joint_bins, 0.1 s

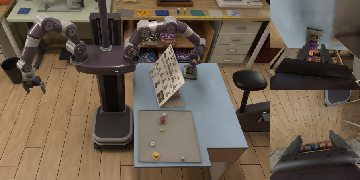R joints 43 12 27 102 0 39 -43, 322 -431 249, 0 0 -100, 0 100 0, 94. L joints 92 29 38 63 -18 48 90, -6 669 209, -24 5 -97, -18 -98 -1, 39. Torso joints 804. Base. Camera 1305 183 1374, -66 2 -75, 1 100 1

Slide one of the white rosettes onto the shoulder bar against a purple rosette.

128 128 128 128 128 128 128 255 123 116 129 137 135 129 126 109 128 128 128 128
